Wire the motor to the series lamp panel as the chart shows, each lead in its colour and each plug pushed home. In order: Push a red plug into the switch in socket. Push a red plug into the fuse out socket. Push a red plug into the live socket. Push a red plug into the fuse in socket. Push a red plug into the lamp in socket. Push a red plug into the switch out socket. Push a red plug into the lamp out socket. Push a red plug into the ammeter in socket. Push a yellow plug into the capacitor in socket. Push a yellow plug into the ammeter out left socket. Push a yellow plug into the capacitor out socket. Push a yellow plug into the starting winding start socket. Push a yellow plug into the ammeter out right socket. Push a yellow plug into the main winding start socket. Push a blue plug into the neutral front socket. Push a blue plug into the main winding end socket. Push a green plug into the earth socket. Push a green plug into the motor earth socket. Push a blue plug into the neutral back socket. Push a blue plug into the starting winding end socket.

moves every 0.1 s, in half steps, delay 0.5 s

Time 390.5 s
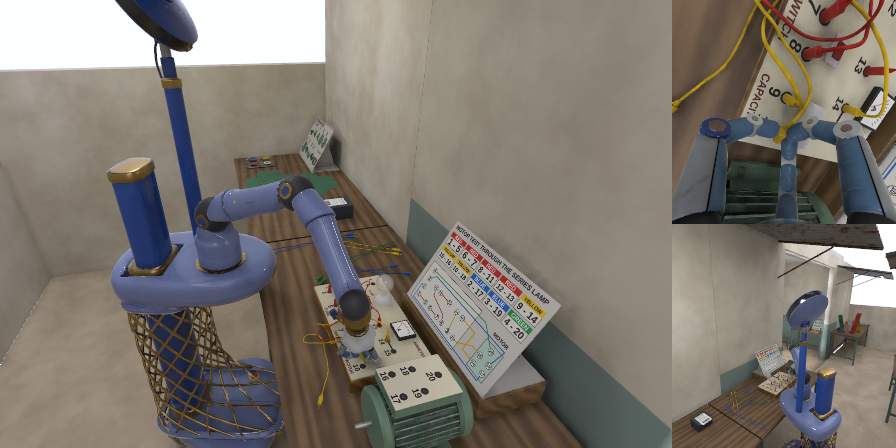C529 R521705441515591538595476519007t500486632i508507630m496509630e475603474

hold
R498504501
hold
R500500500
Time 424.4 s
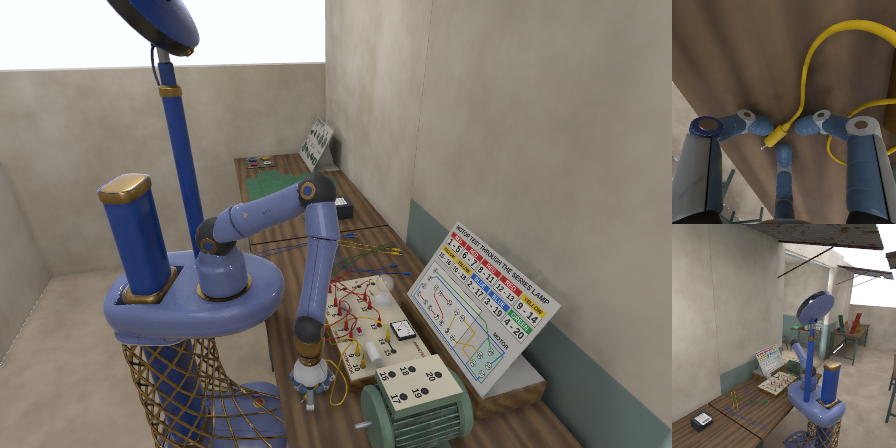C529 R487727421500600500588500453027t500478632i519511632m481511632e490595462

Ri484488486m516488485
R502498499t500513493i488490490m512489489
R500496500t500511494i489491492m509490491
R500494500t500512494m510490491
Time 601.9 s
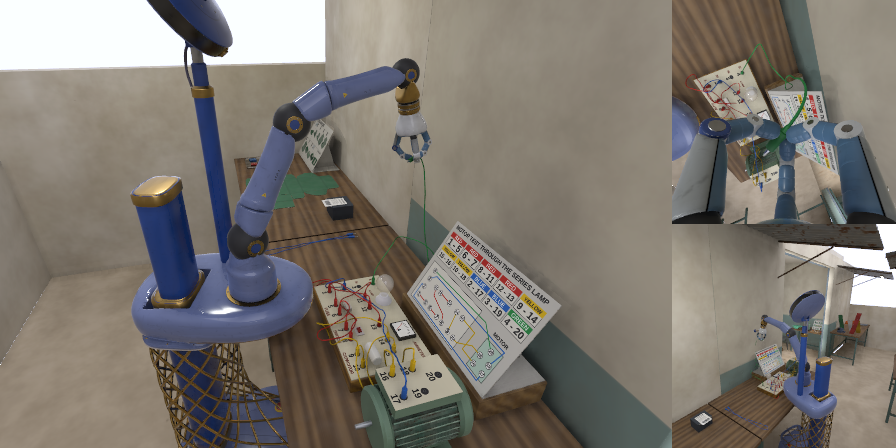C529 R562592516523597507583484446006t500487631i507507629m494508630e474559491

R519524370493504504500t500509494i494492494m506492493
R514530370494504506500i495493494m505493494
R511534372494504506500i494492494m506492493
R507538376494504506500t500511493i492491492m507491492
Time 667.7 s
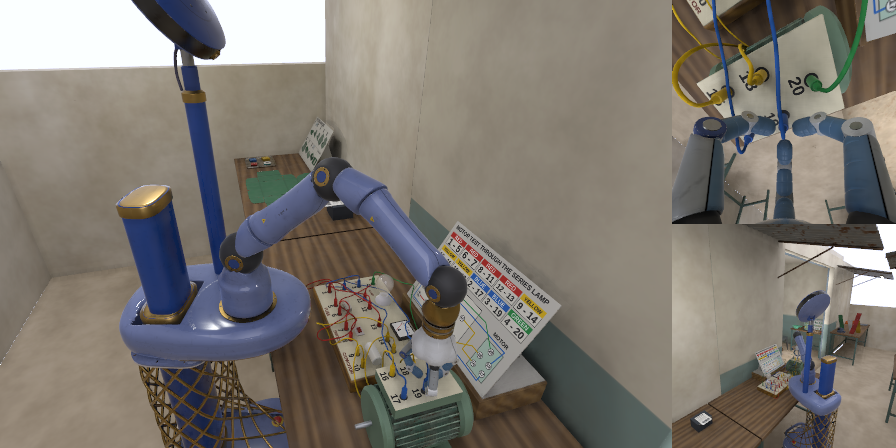C529 R552668388499600501580501439020t500482633i516509632m485509633e501578444

Rt500505500i496498500m504498500
Rt500504500i496497500m505498500
Rt500505500i496497500m505498500
Rt500505500i496497500m505497500
R499500498t500503500i495498500m504497500
R498504496t500501499i499499499m501499499
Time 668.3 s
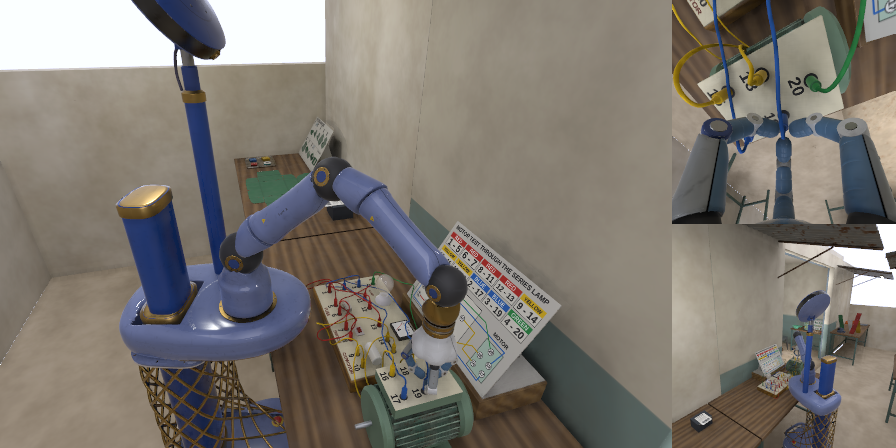C529 R552668388499600501580501439012t500487633i512507633m488507633e501578444

R498510496t500506496i492495494m507495494
R499514498t500512492i486492488m514492488
R500518500t500515489i482489484m518489483
R500520500
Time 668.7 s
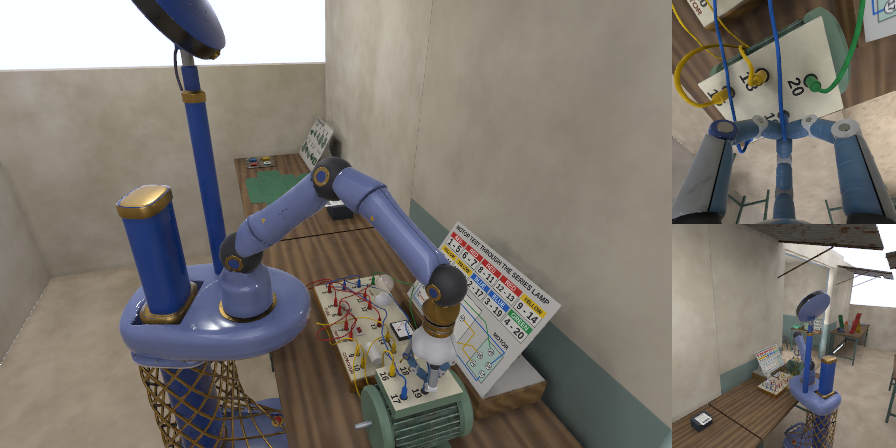C529 R552668388500600501580501439002t500492633i509505633m493504633e501578444

R500522500
R502524499
R502524499
hold
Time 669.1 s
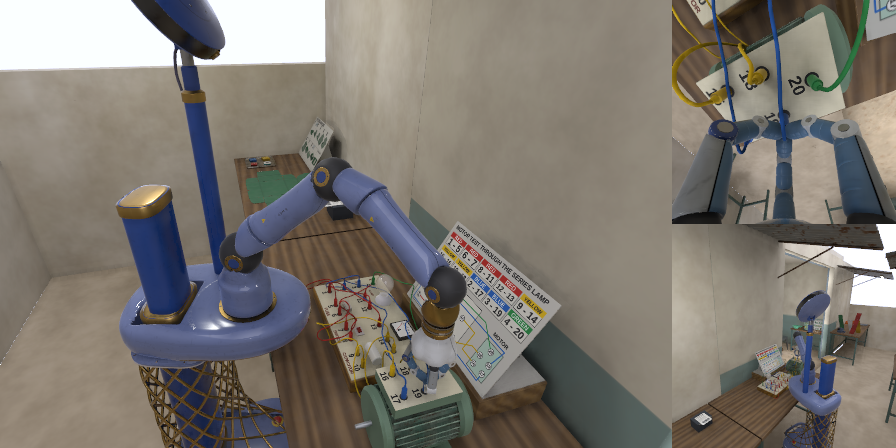C529 R552669388500600500580500439001t500492633i508505633m493504633e501578444

hold
hold
hold
R502510499t500512492i484491487m515491487
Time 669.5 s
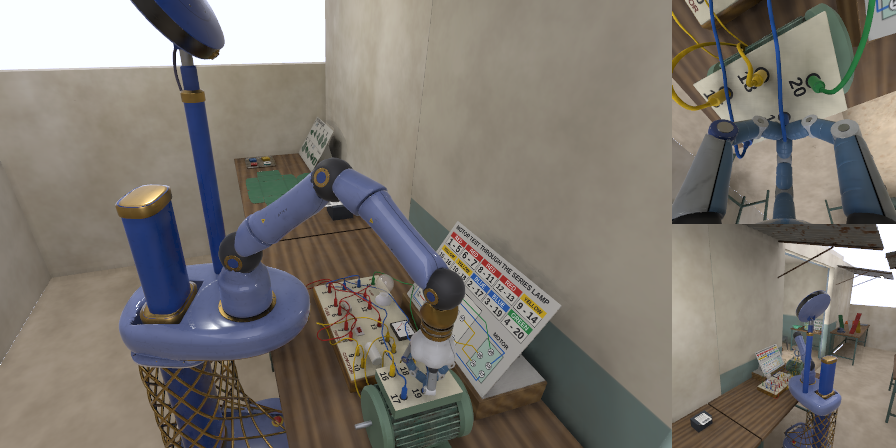C529 R552670388500600500580500439002t500492632i508505632m493504632e501579444

R502500499t500499497i496498494m503498494
R502498499t500486501i511506499m488507499
R500496500t500481500i516509500m482510500
R500494500t500482502i517510503m482510503
R500494500t500492500i509505502m490506502
R500490500
R500484500
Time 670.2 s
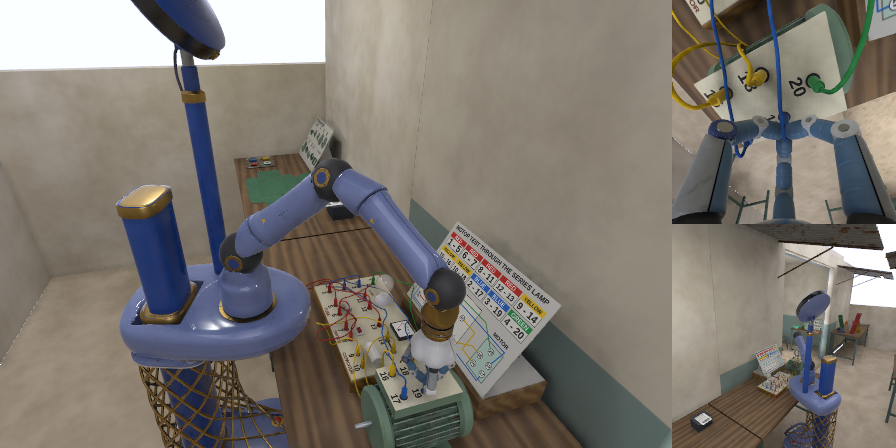C529 R552670388500600501580501439002t500490632i508505631m493504631e501579444

R500470500
R500456500e491488509
R498446501e490486510
R495442503
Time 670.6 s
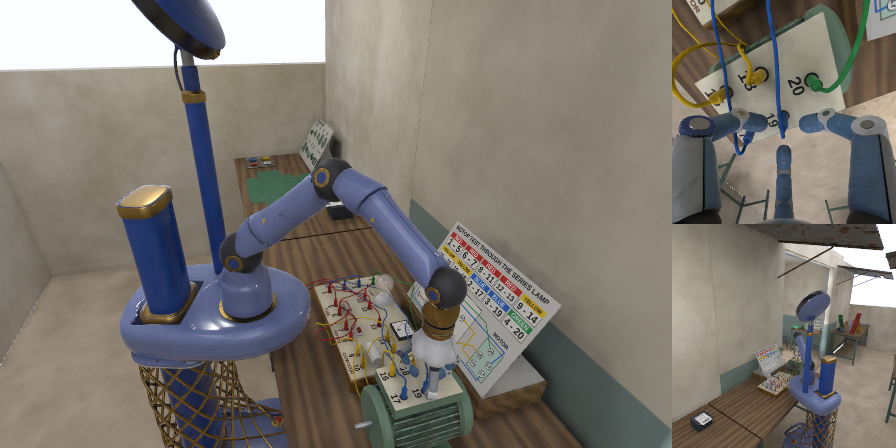C529 R552669388499600501580501439041t500471633i524514633m476514633e501578444

R482442509
R465444519
R443452533
R427458541
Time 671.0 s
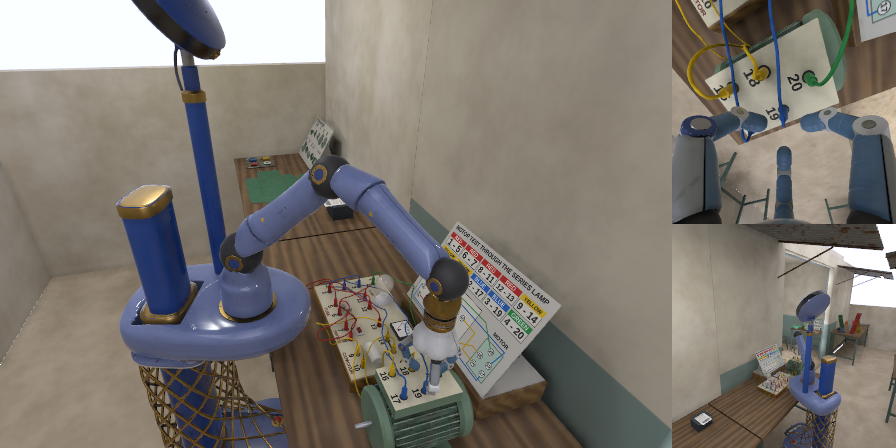C529 R552661388500600500580500439041t500472633i524514633m475515633e499575445

R422466546
R429472540
R448480530
R466488518
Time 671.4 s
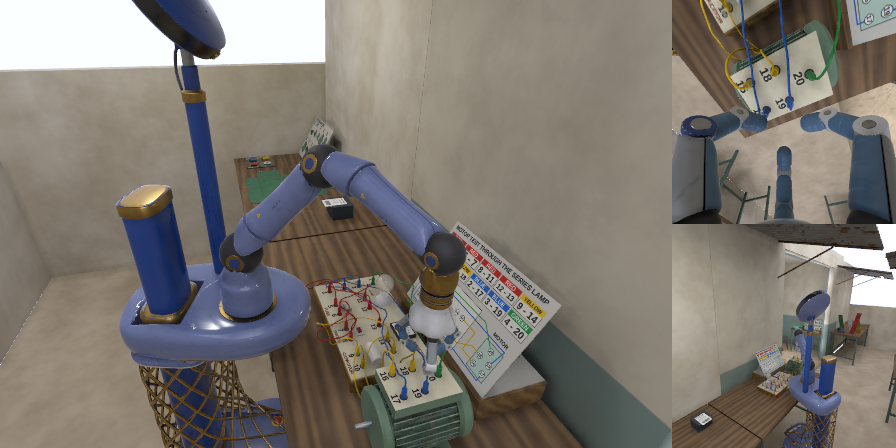C529 R546649391500600500580500439041t500472633i524514633m475515633e490567449

R485496510
hold
R500500500
hold
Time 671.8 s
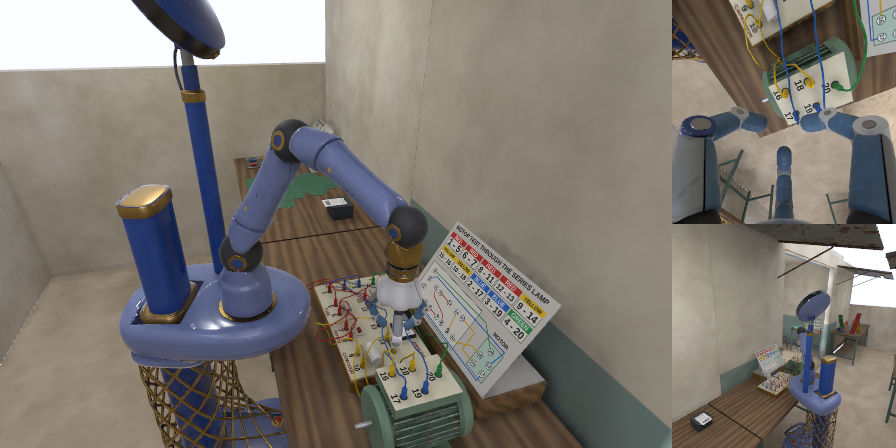C529 R531642400501600500580500439041t500472633i524514633m475515633e473558454

hold
hold
hold
hold
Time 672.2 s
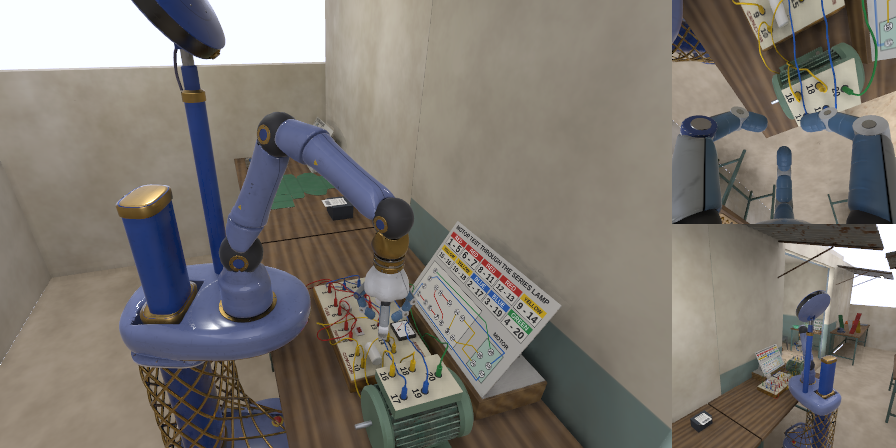C529 R528641402500600500580500440041t500472633i524514633m475515633e471557455

hold
hold
hold
hold
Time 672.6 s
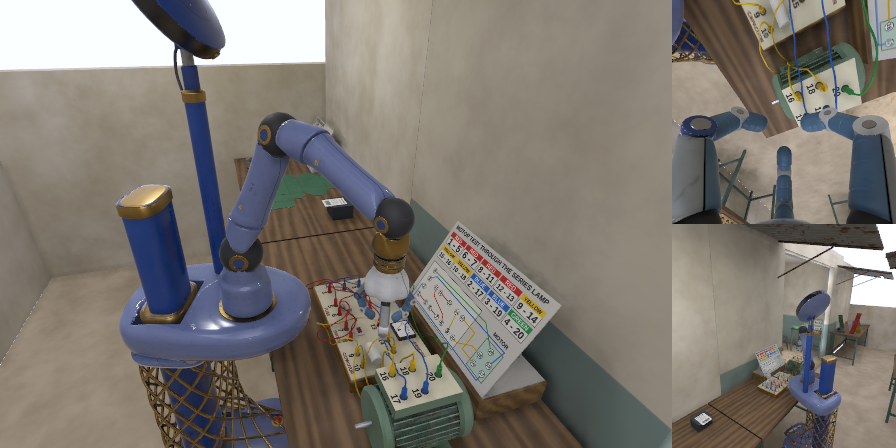C529 R528641401499600501580501440041t500472633i524514633m475515633e471557455

hold
hold
hold
hold
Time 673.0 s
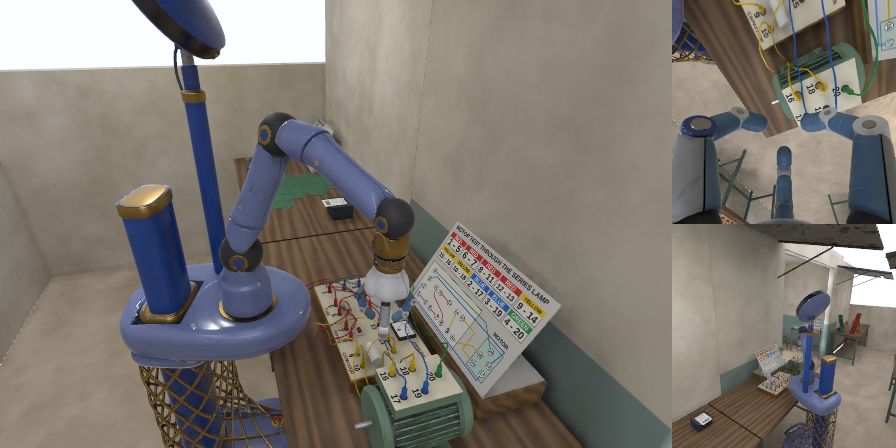C529 R528641401499600501580501440041t500472633i524514633m475515633e471557455

done
